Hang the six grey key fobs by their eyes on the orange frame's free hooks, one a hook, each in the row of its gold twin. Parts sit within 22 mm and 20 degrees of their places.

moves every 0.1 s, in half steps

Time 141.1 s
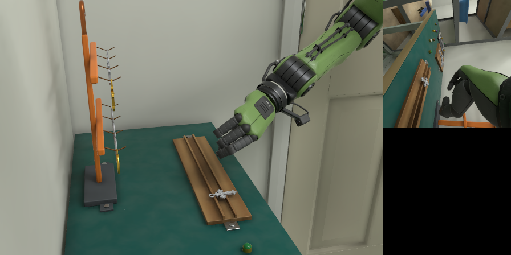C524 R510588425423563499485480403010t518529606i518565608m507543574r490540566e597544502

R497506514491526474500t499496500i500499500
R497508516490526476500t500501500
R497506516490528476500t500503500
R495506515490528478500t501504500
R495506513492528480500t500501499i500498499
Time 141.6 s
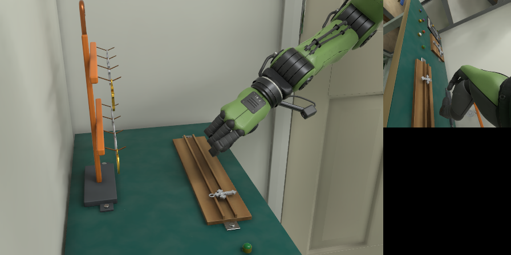C524 R510591430442581510454478414010t518529606i518564608m507543574r490540566e594544501

R497506516492530480500t500502500i499500500
R497504516490530480500i499500500
R497504516489532482500i500501500
R497506516489532482500
R497506516491532484500
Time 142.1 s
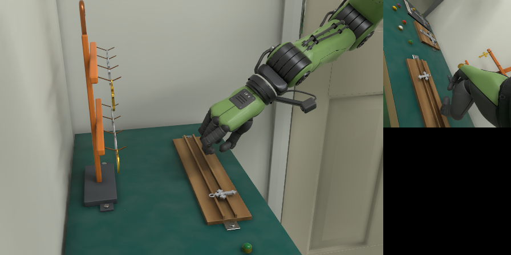C524 R510593434462591516428482433008t517530606i518564607m507543574r490540566e592544499

R497504516491532484500
R497504516490532486500
R497504516490534486500
R499504518490534486500
R499504518490534488500
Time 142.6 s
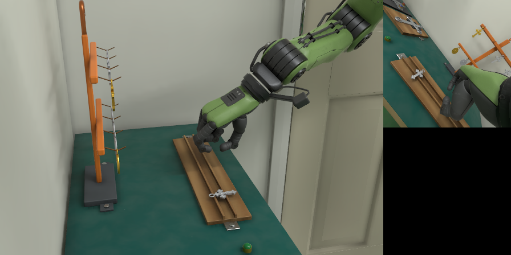C524 R510595439480597516409488461008t517530606i518564607m507543574r490540566e590544497

R497504518492534488500
R497504514494532491500
R500502508495520493500
hold
hold
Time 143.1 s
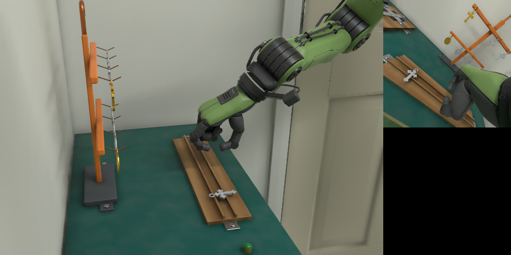C524 R510596441489598515403492479008t517530606i518564607m507543574r490540566e588544495

hold
hold
R500500500500500500500
R498498500
hold
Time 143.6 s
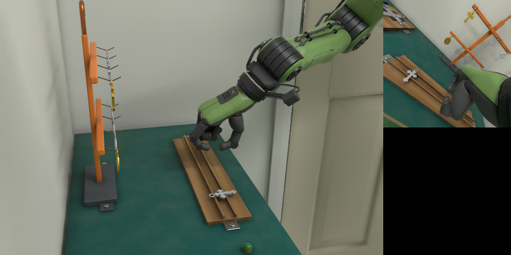C524 R510596441489598515403492479008t517530606i518564607m507543574r490540566e588544495

hold
hold
hold
R500502508496514497500
R499504514493530493500
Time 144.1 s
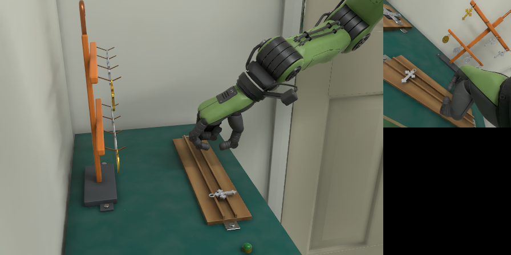C524 R510596442491599514401493486008t517530606i518564607m507543574r490540566e588544495

R499504516494536491500
R501504516493536493500
R501502516493536495500
R501502518493538495500
R501504518495538495500
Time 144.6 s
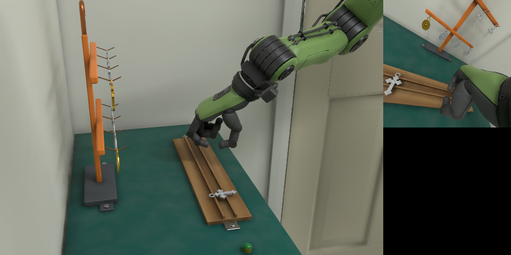C524 R510597447502600508402500520008t517530606i518564607m507543574r490540566e586544492

R501504516495538495500
R503502517495536495500
R503502517496536497500
R503502517496538497500
R503502517496538497500
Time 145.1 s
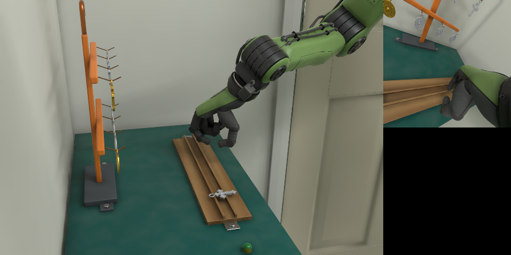C524 R511598450507600502413505550008t517530606i518564607m507543574r490540566e584545488

R503502517498536498500
R503502517498536500500
R503502517498538500500
R503502517500538500500
R503500517500538500500
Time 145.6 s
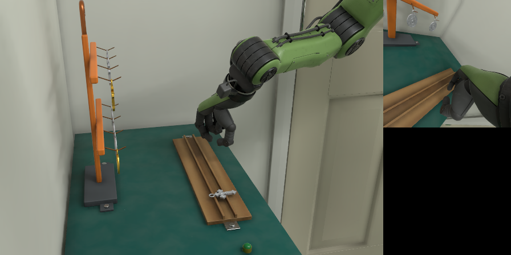C524 R512599454508600498436507577008t517530606i518564607m507543574r490540566e581545485

R505500517502538502500
R505500517502538502500
R505502517502536502500
R505500515504536503500
R505500515504536503500
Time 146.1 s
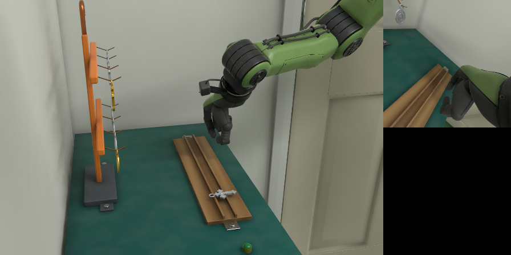C524 R513599459504600497469504595008t517530606i518564607m507543574r490540566e579544481

R505500515506538503500
R505500515505538505500
R507500516505534505500
R508500514506530503500
R504498509506524503500
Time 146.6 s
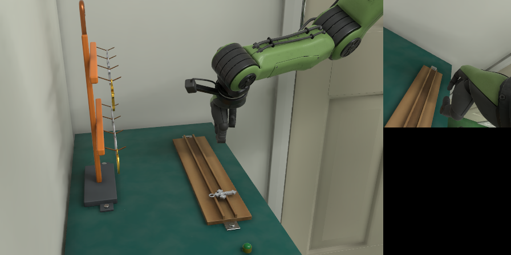C524 R514599463500600501501499600008t517530606i518564607m507543574r490540566e576543477

R505498507504518503500
hold
hold
R500498502500500500500
hold
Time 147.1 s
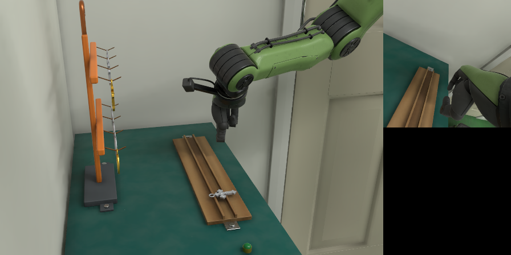C524 R515599464499600503507497600008t517530606i518564607m507543574r490540566e576543476

R500500500
hold
B500500503
B500500515
B500500532
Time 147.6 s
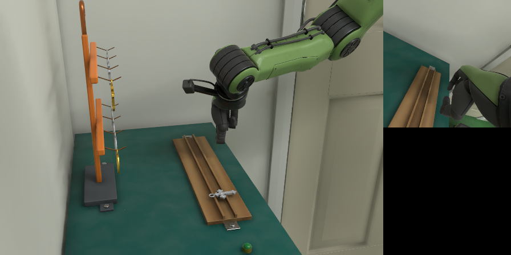C524 R514599460499600503504497600008t517530606i518564607m507543574r490540566e575543475

B500500549
R501498496 B500500560
B500500566
B500500565
R500500500 B500500558
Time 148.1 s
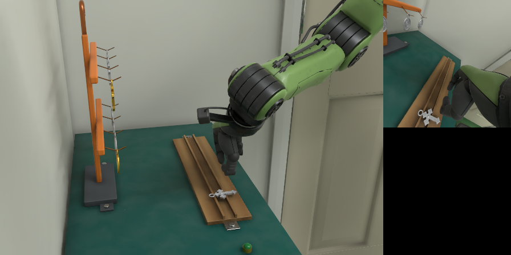C524 R515599425498600502481497598008t517530606i518564607m507543574r490540566e571543455

B500500547
B500500532
R499500502 B500500514
R500500504
hold
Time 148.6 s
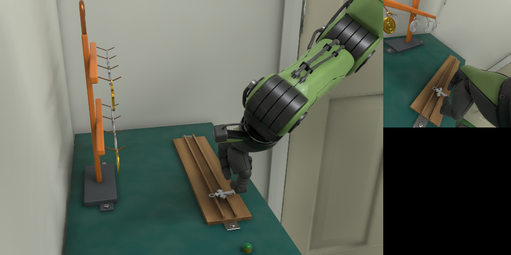C524 R517599413498600502473497596008t517530606i518564607m507543574r490540566e570543445

hold
hold
hold
hold
hold
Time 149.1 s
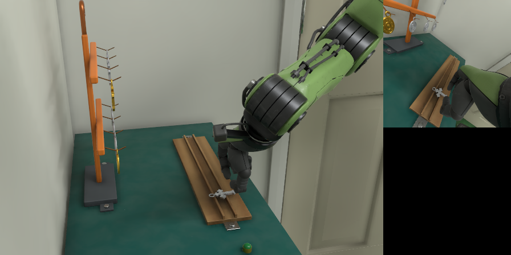C524 R516599414498600502474497596008t517530606i518564607m507543574r490540566e570543445

hold
hold
R499512509
R498524515499500502500
R498528515
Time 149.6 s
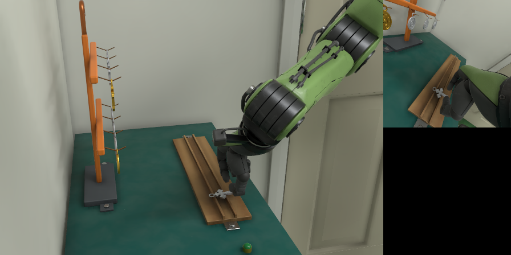C524 R516602416497600502474497596008t517530606i518564607m507543574r490540566e570544446

R500526512
R500522507
R499516502
hold
hold
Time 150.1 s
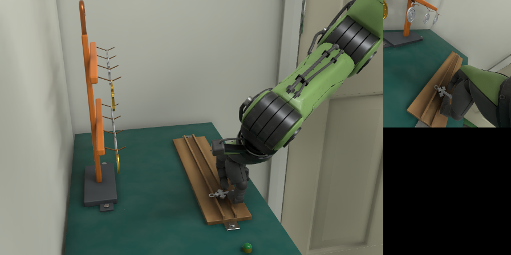C524 R516607417498600502474498596008t517530606i518564607m507543574r490540566e571544446

hold
hold
hold
R503500499
hold
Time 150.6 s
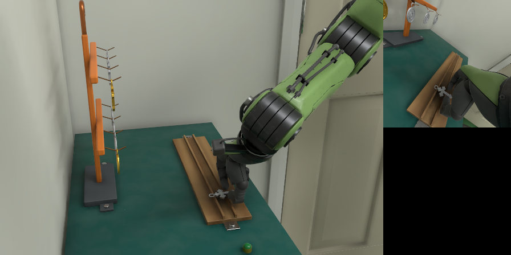C524 R516607417498600502474498596008t517530606i518564607m507543574r490540566e571544446

hold
R500500500
hold
hold
hold
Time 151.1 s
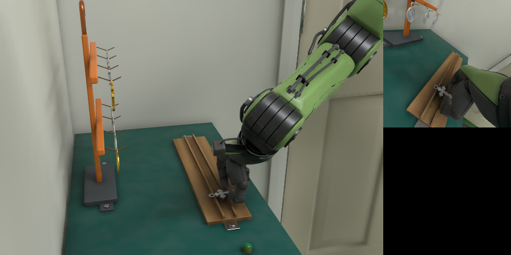C524 R516607417498600502474498596008t517530606i518564607m507543574r490540566e571544446

hold
hold
hold
hold
hold
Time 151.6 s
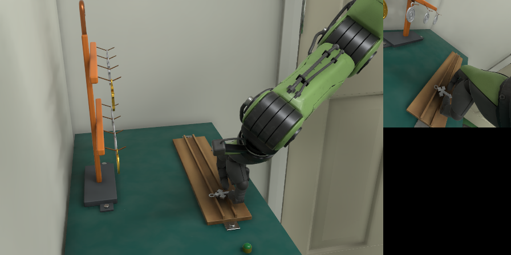C524 R516607417498600502474498596008t517530606i518564607m507543574r490540566e571544446

hold
hold
Rt500505500i500495500
hold
hold
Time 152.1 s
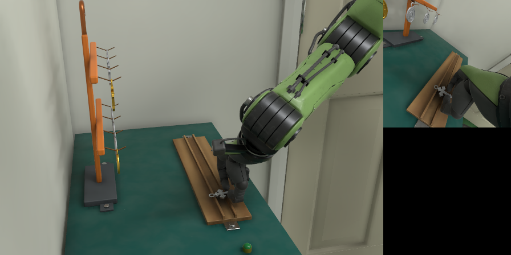C524 R516607417498600502474498596002t517534606i518560608m507543574r490540566e571544446

Ri501495500
Ri501495500
Rt500501500
Rt500499499i500499499
Rt500502498i500498498m500500498r500500498
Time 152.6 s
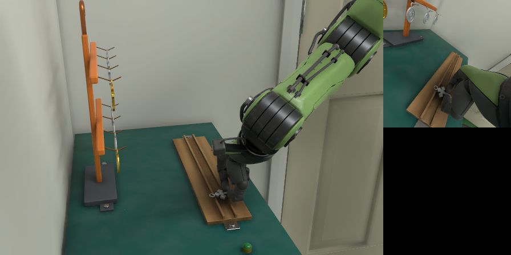C524 R516606417497600502474498596001t517534607i519557608m507543574r490540566e571544446

Rt501505496i501496496m500500497r500500497
Rt501505497i501496497m500500497
Rt501507497i501494497m500500497r500500497
Ri501494498m500500497r500500497
Rm500500497
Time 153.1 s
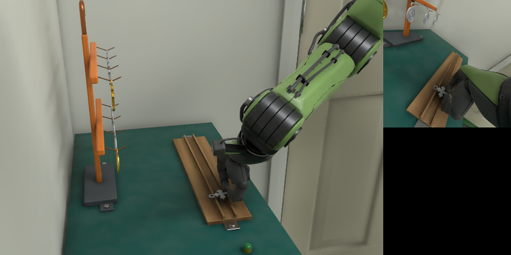C524 R516607417498600502474498596001t518534606i519557608m507543569r490540561e571544446

R500496500m500500497r500500497
R500488500
R500480500502498501500m500500497r500501497
R500474500
R500470500503500502500
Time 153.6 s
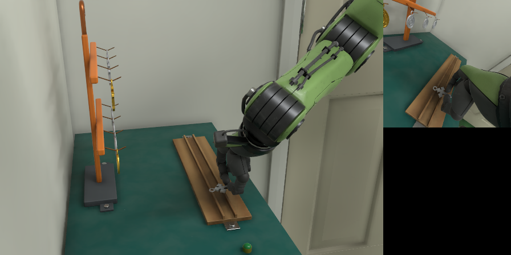C524 R516602417497600503473496596001t518535606i519557608m507543565r490541557e571544447

R500472500t501506497m500501498r500501499
R501484498
hold
Rm500501499r499501499
hold
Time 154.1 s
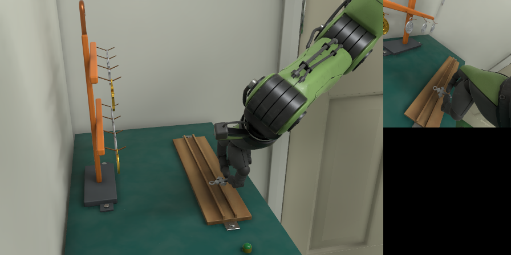C524 R516599417496600504473495596001t518535606i519557608m507545563r490542556e570543448

hold
hold
hold
hold
hold
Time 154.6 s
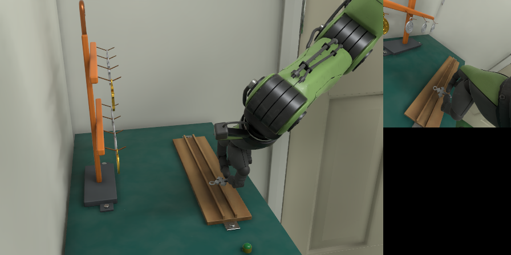C524 R516599417496600504473495596001t518535606i519557608m507545563r489543556e570543448

hold
hold
hold
hold
R496482502499498506500
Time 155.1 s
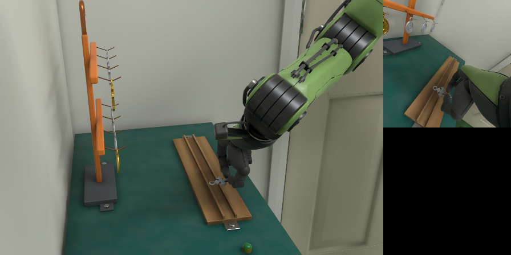C524 R516599417496600504473495596001t518535606i519557608m507545563r489543556e570543448

R491466504498498512500
R479460509496500519500
R468458512493504524500
R460452514492506530500
R457448515490506533500
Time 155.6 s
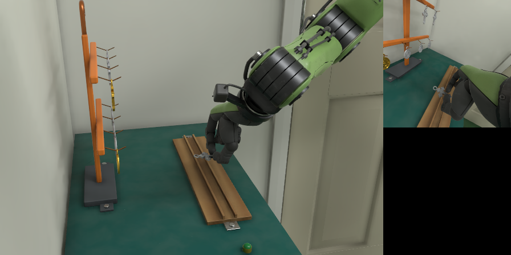C524 R507587419474597498476495597001t518535606i519557608m507545563r489543556e567540455

R454446515490504533500
R454446515490504533500
R454444515490504533500
R454442515489504535500
R453442517487502534500
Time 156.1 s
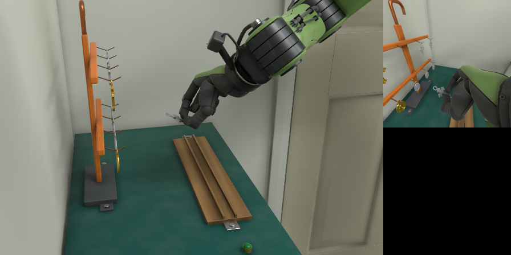C524 R494571423445583490481499598001t518535606i519557608m507545563r489543556e561533465

R452440516488500532500
R452438516490500533500
R452438516488498532500
R455444514490498529500
R459456511492498523500
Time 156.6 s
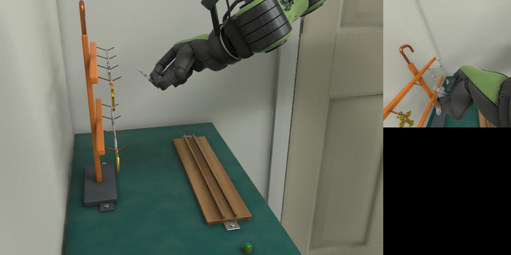C524 R480555426425563482479503598001t518535606i519557608m507545563r489543556e554521474

R461478503495498513500
R464496498496498502500
R480504495498498499500
hold
R502500501
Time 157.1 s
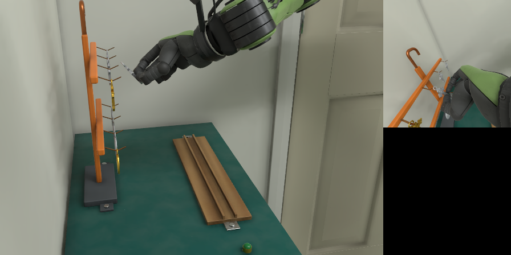C524 R474554426423560479478505597001t518535606i519557608m507545563r489543556e553519474

hold
hold
hold
hold
hold
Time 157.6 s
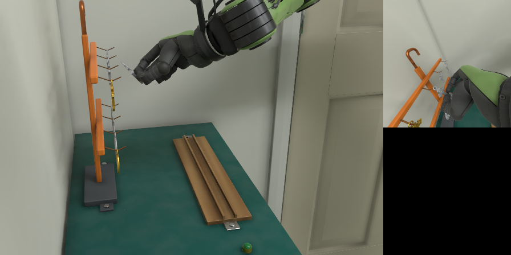C524 R474554426423560479478505597001t518535606i519557608m507545563r489543556e553518474

hold
hold
hold
Rt502506498i501494496
hold
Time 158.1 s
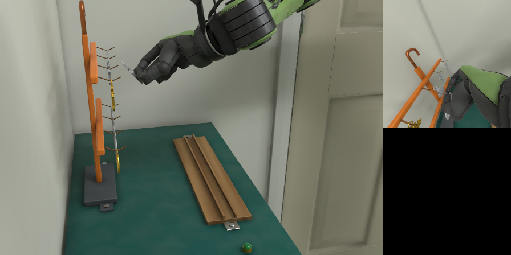C524 R474554426423560479478505597001t518534606i519557608m507545563r489543556e553518474

hold
hold
hold
hold
hold
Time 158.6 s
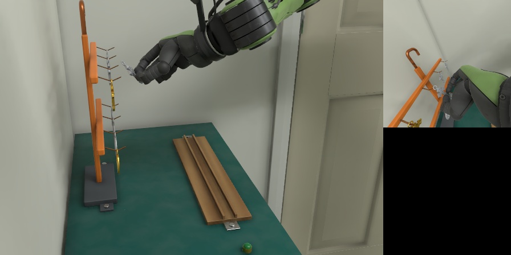C524 R474554426423560479478505597002t519534607i520556607m507545563r489543556e553518474

hold
hold
hold
R492502498
R487504495499500497500
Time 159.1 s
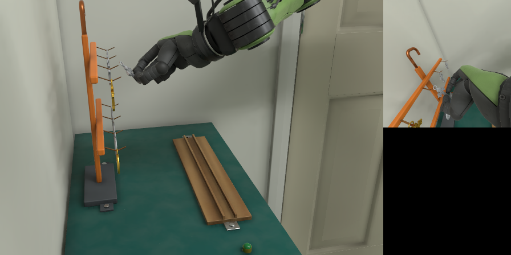C524 R474554426423561479477505597002t519534607i520556607m507545563r489543556e553519474

R485506494499498497500t500507496i500496499
R484506496498498499500
R486504497
R490504497498500499500
R495504497
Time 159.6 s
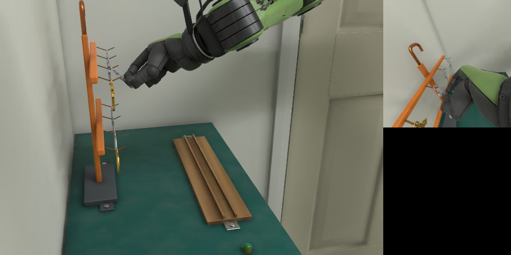C524 R470556425425562477477507597001t518534607i519557608m507545563r489543556e552520471

hold
hold
hold
hold
hold
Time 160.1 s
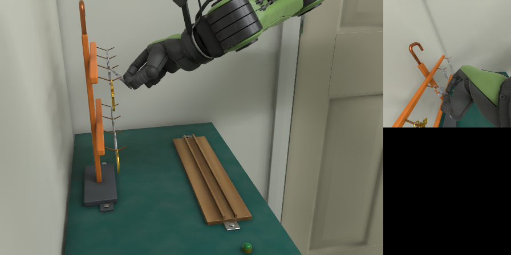C524 R470556425425562477477507597001t518534607i519557608m507545563r489543556e552520471

hold
hold
hold
hold
hold
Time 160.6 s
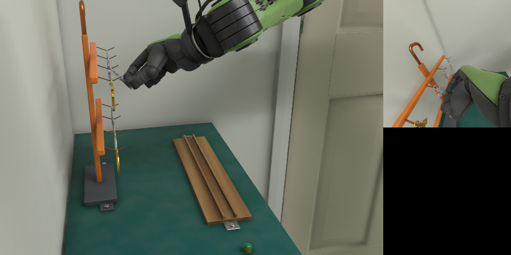C524 R470556425425562477477507597001t518534607i519557608m507545563r489543556e552520471

hold
hold
hold
hold
hold
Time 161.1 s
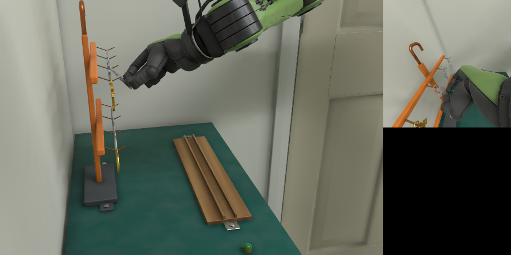C524 R470556425425562477477507597001t518534607i519557608m507545563r489543556e552520471

hold
hold
hold
hold
hold
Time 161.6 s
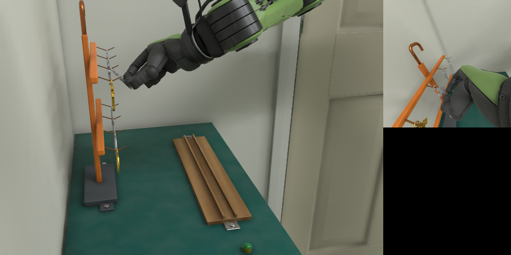C524 R470556425425562477477507597001t518534607i519557608m507545563r489543556e552520471

hold
hold
hold
Rt501506497
Rt500503499i500498499
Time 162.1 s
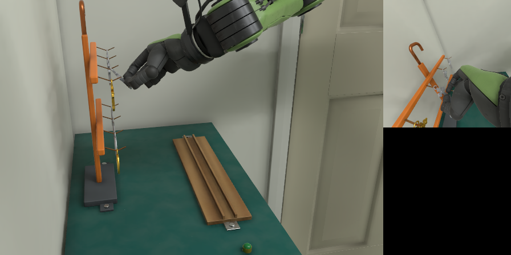C524 R470556425425562477477507597001t518534607i519557608m507545563r489543556e552520471

Rt500499500i500501500
Rt500498500i500502500
Rt500496501i500504500
Rt500495501i499507500m500499503r500499502
Rt500497500m500499507r500499505
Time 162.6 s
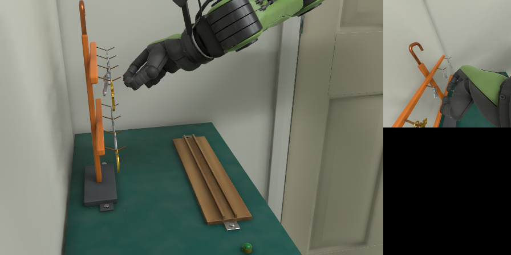C524 R470556425425562477477507597008t518530608i518562608m507544564r489542557e552520471

Rm500498507
Rt499500499m500499507r501499505
R512498502m499500505r501499505
R531496506502502504500r501499505
R550494510504502505500
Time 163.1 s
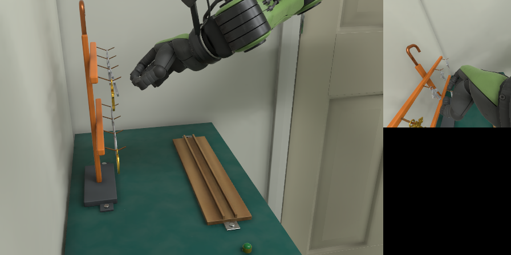C524 R474555426424561478477506597009t517530607i518564608m506543573r490540565e553520473

R564492513504502505500m500500501
R573492514505502503500
R579492515506504501500
R573492514508504498500
R562492512509504496500
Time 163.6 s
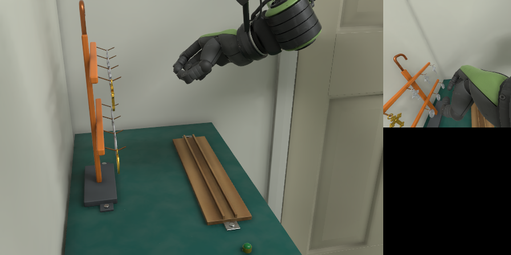C524 R493553430422561484480500598009t517530607i518564608m506543574r490540566e555517481

R539496508506502497500
hold
hold
hold
hold
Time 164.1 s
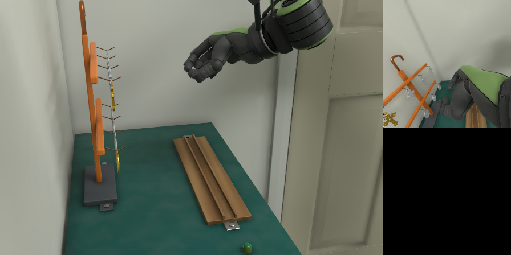C524 R496553431423562486480498598009t517530607i518564608m506543574r490540566e555517482

hold
hold
hold
hold
hold
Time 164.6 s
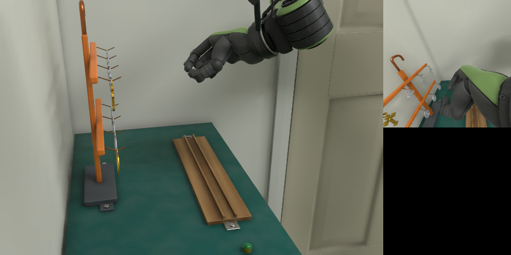C524 R496553431423562486480498598009t517530607i518564608m506543574r490540566e555517482

hold
hold
hold
hold
hold
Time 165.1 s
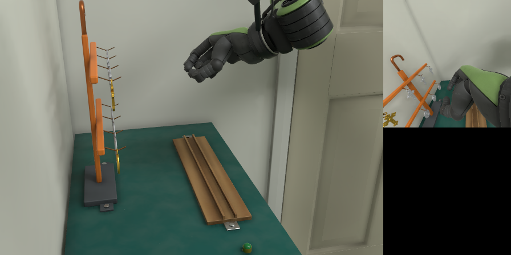C524 R496553430423562486480498598009t517530607i518564608m506543574r490540566e555517482

hold
hold
hold
hold
hold
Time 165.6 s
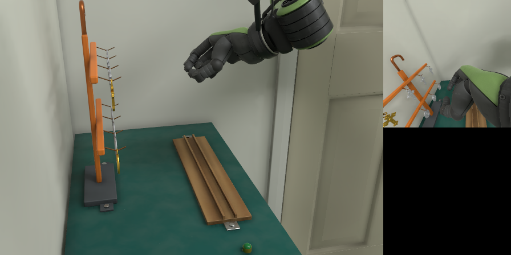C524 R496553430423562486480498598009t517530607i518564608m506543574r490540566e555517482

hold
hold
hold
hold
hold
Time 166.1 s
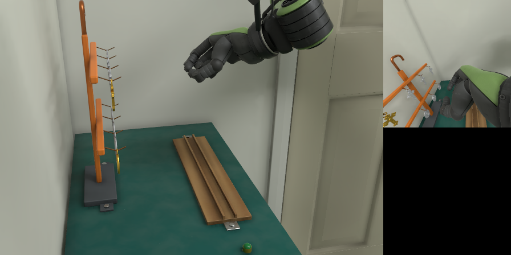C524 R496553430423562486480498598009t517530607i518564608m506543574r490540566e555517482

hold
hold
hold
hold
hold
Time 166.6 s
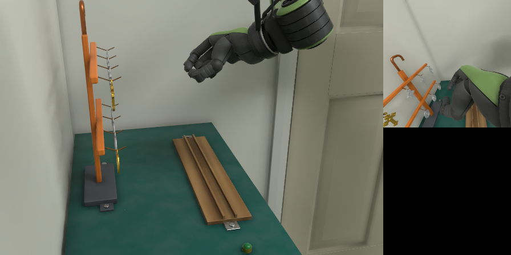C524 R496553430423562486480498598009t517530607i518564608m506543574r490540566e555517482

done
